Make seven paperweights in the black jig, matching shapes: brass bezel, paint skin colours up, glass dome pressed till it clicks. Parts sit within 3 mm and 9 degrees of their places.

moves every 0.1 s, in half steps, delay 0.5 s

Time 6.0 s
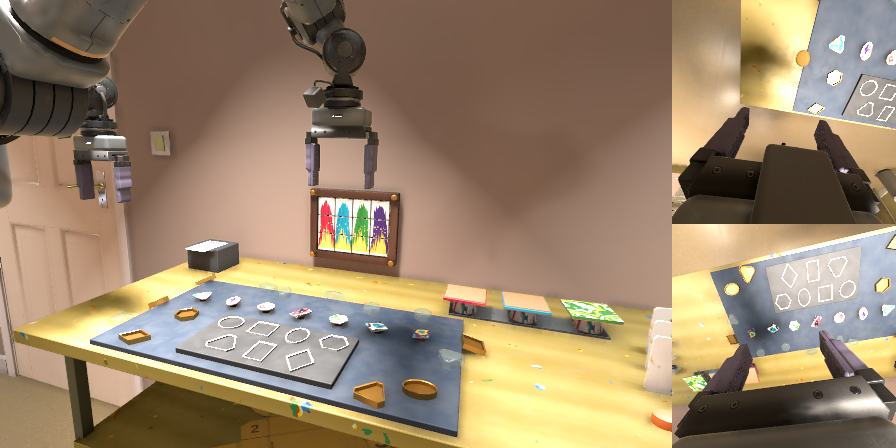C512 R503520420500600500406500533094e475434352 L378533451500600500594500467094e311430466

hold
R500496500 L500496500
R500484500e500484500 L500484500e500484500
R500466500e500466500 L500468500e500466500
R502454501e500456500 L502454501e498456499
R500448500e496454501 L500446500e497454497
R500452500e498456501 L500452500e497456497
R500458500e500460500 L500460500e500460500
R500462500e502462501 L500464500e501462502
R500462500e500460500 L500460500e500460500
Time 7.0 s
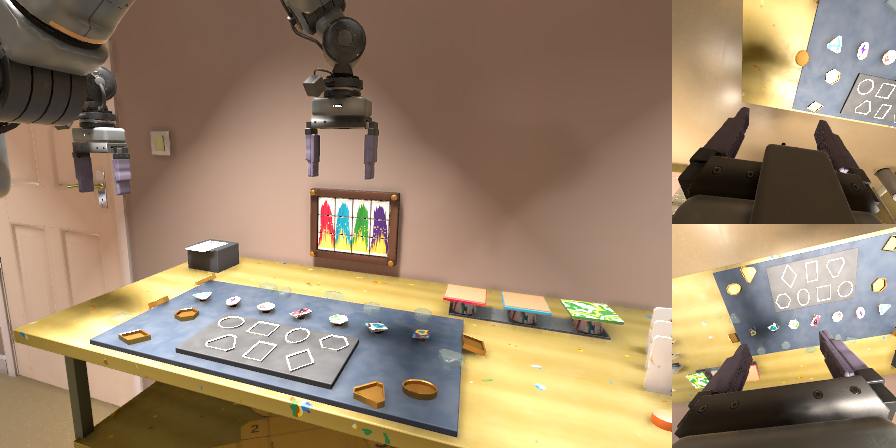C512 R503514420500600500406500533094e474431352 L378528451500600500594500467094e311426466

R500462500e500460500 L500460500e500460500
R500462500e502462501 L500464500e502462501
R500472500e504466501 L500472500e505466503
R500486500e504478501 L500486500e505478503
hold
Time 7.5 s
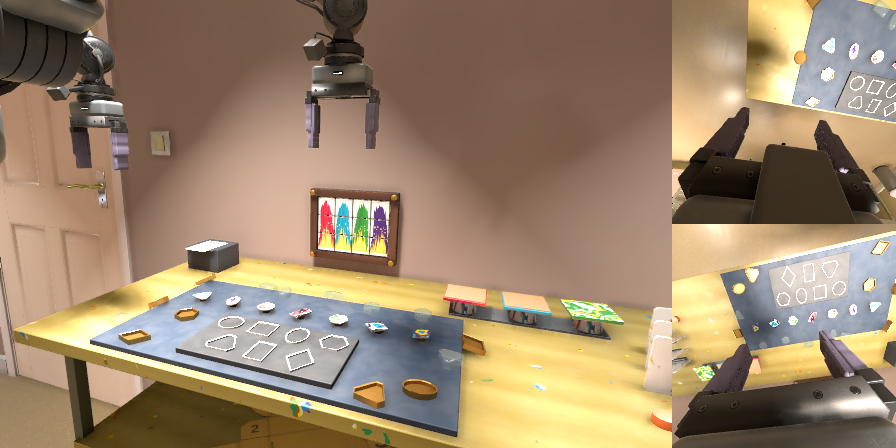C512 R503502420500600500406500533094e474419352 L378515451500600500594500467094e310415466

hold
hold
hold
hold
B501496500
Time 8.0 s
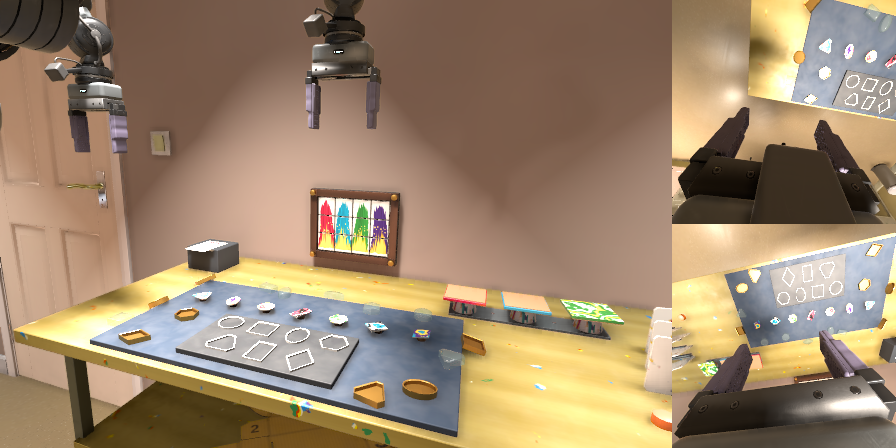C512 R503495420500600500406500533094e475409352 L378508451500600500594500467094e311405466

B502489500
B504479500
B506469500
B508461500
B510454500
B511447500
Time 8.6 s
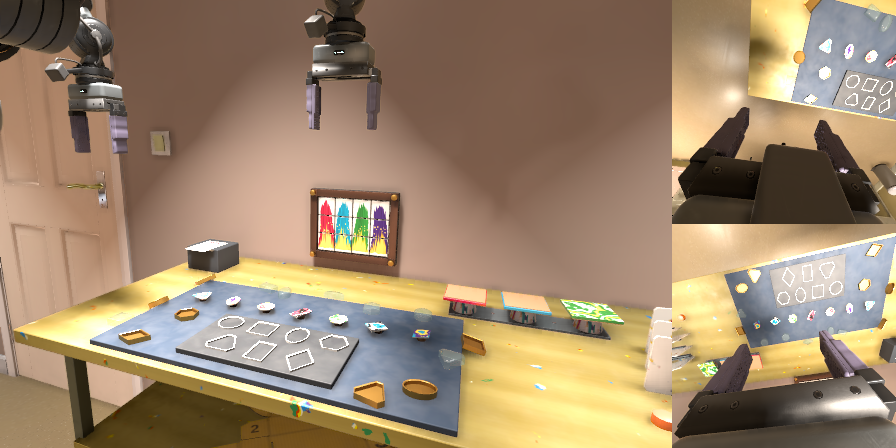C512 R505495420500600500406500533094e477409351 L380508451500600500594500467094e313405466

B512441500
B512438499
B513436499
B513435500
B513434500
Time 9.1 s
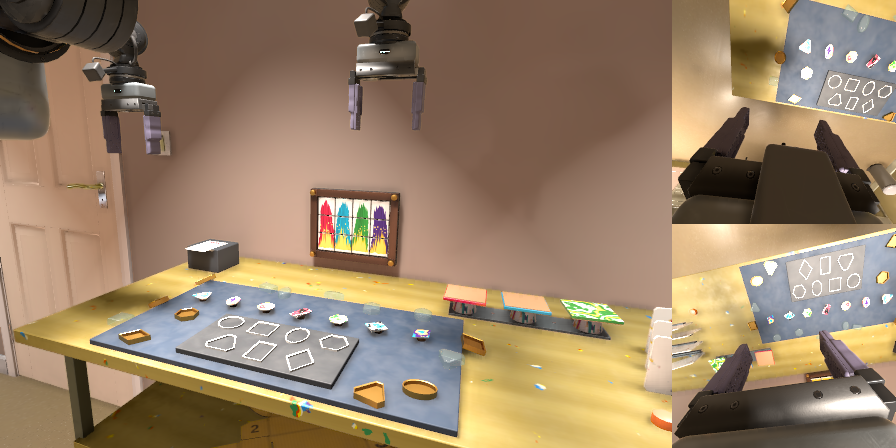C512 R528495417500600500406500533094e500409348 L403508448500600500594500467094e336405463

B513436500
B513439500
B512443500
B510449500
B509456500
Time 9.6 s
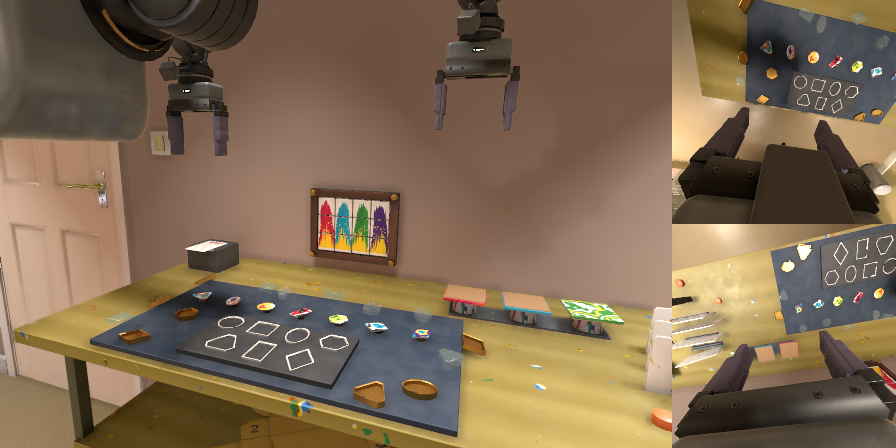C512 R560495412500600500406500533094e528409344 L436508443500600500594500467094e365405459

B507463500
B506471500
B504480500
B502490500
hold
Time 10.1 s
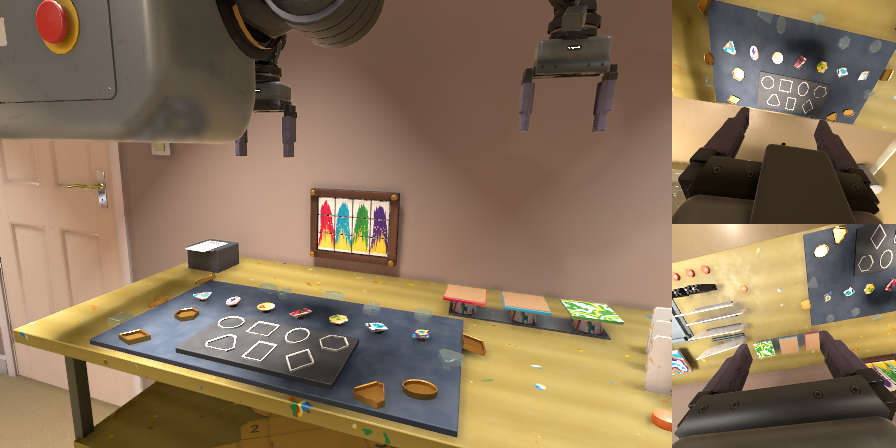C512 R595495407500600500406500533094e566409339 L470508438500600500594500467094e403405453

hold
hold
hold
hold
hold
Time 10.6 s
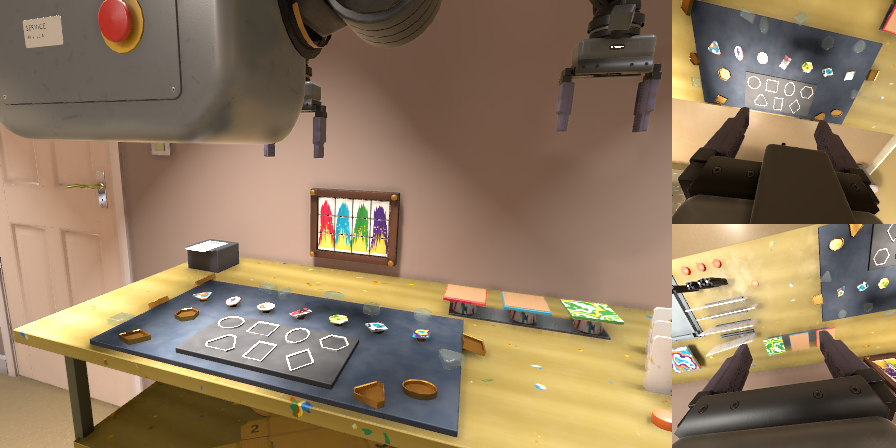C512 R605495405500600500406500533094e576409337 L480508437500600500594500467094e413405452

R503502497
R507508489
R509514482
R510520476502498501500
R514526471
R515534465502496501500
R514542460502494501500
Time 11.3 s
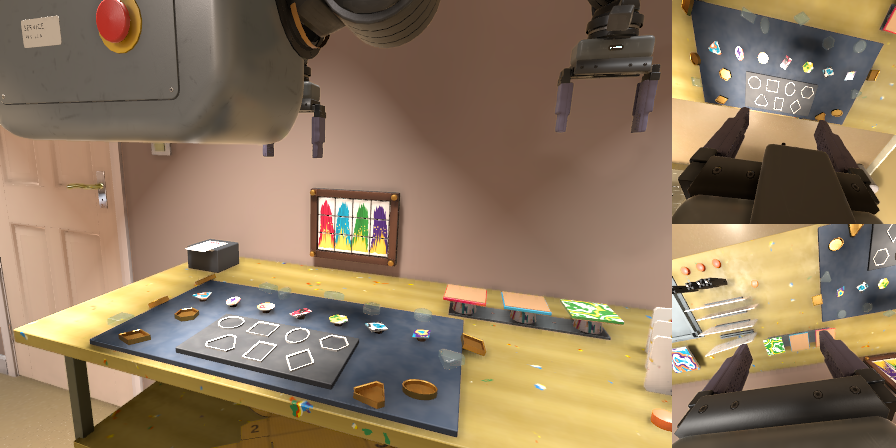C512 R605495405500600500406500533094e576410337 L480508437500600500594500467094e412405452

R511548457501494502500
R505558458501492502500e514540462
R498566460503490505500e516550461
R491572463503488505500e515552465
R484580467503484505500e514556469
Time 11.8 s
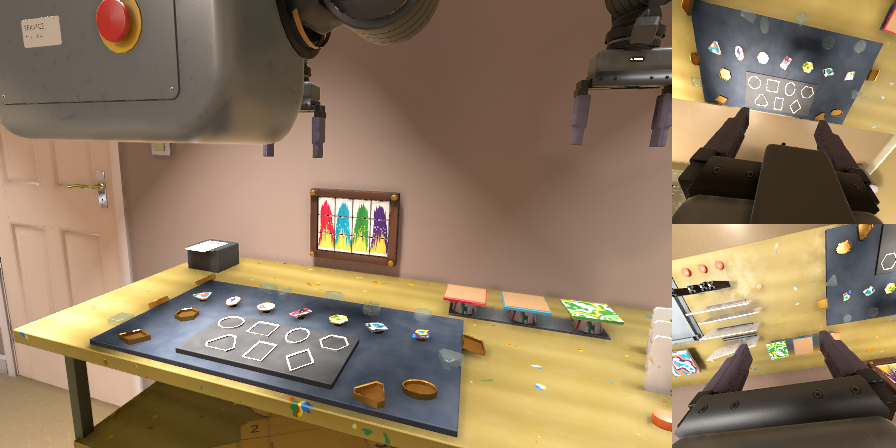C512 R608503397499600502405499531094e578415329 L480508437500600500594500467094e412405452

R474586475503480505500e515560473
R463588482502478507500e518564480
R453588492502474507500e518566486
R444588500502470507500e518568492
R436586506504468507500e517568498
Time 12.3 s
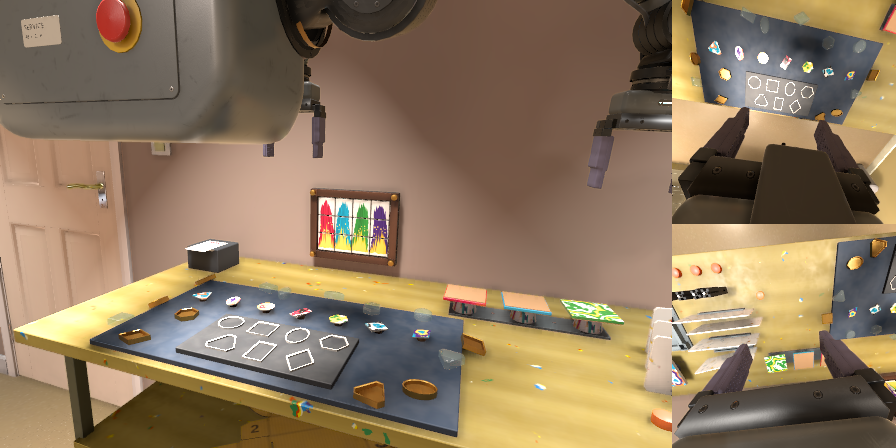C512 R608520386495600504402495522094e582429318 L480508437500600500594500467094e412405452

R431580513505464505500e517566506
R425574520505460503500e517564515
R424566524505460503500e517560523
R426558524504458501500e519550532
R426550524504456499500e517542537 Le500498500
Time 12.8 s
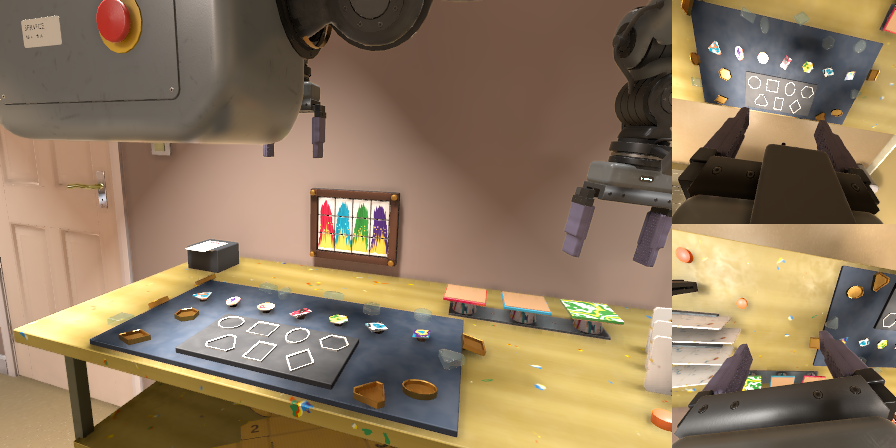C512 R596545383487599504401488496094e587447315 L480508437500600500594500467094e412405452

R430542521504456499500e514536541
R437534521505456497500
R442530516505456495500
R449524514506456493500e510522542
R458518510504458493500e510514542
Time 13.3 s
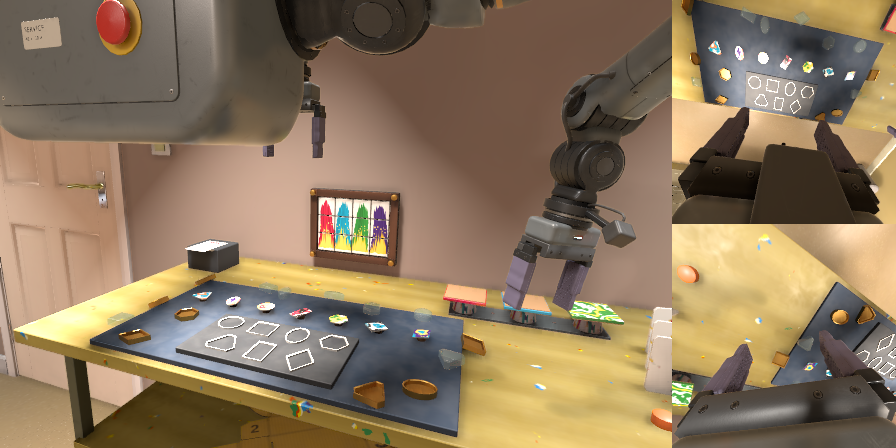C512 R575564389483599503410486458094e592463323 L480508437500600500594500467094e412405452

R469514508502462492500e510506542
R476510504502464492500e509496544
R481506501503468490500e506492539
R487504501503470490500e505488538
R490504499500474492500e505492530
